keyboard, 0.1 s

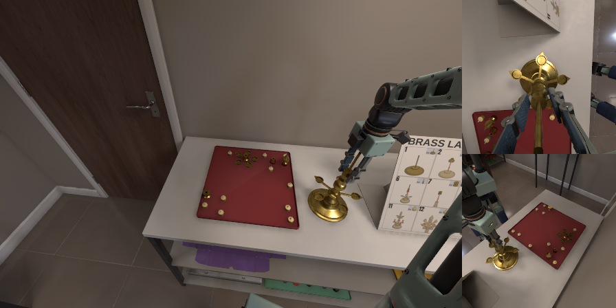R 402 517 438, 0 100 0, 8 0 -100, 40. Camera 727, 0 70 71, 100 0 0

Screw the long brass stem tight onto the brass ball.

> r1 q6 x40
